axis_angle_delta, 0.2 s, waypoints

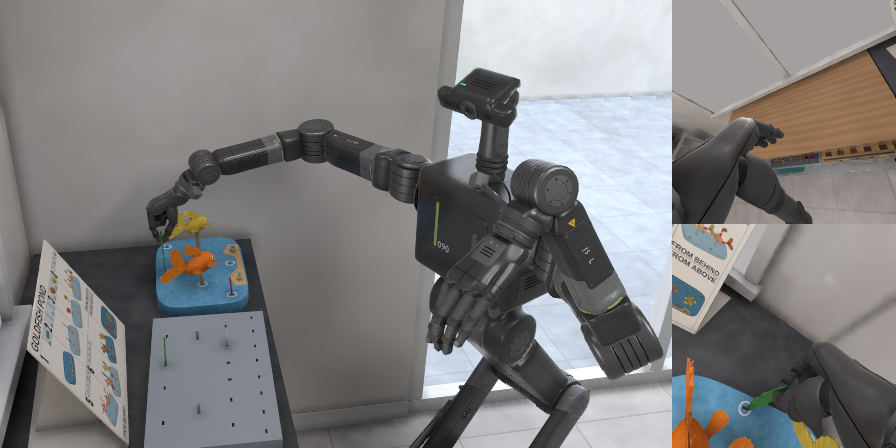R 470 -672 152, 7 -3 -100, 88 -47 7, 0, tips 15 40 124, 17 54 125, 7 45 63, -10 43 56, -22 42 51. L 454 379 483, 0 0 -100, -100 0 0, 96, tips 15 12 123, 21 -106 124, 4 -106 125, -13 -107 122, -28 -104 102. Base. Camera 1133 974 1089, -53 -71 -46, -81 59 3

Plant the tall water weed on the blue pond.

right position: 0.1 0.1 0.0; rotation: -0.51 -0.76 -0.42 0.1; thumb: 0.1 1.0 -0.4; index: 0.2 -1.1 -0.4; middle: 0.0 -0.1 0.1; ring: 0.0 0.0 0.0; little: 0.0 0.0 0.0
left position: 0.0 0.0 0.0; rotation: -0.92 0.38 -0.01 0.1
base: 0.0 0.0 0.0
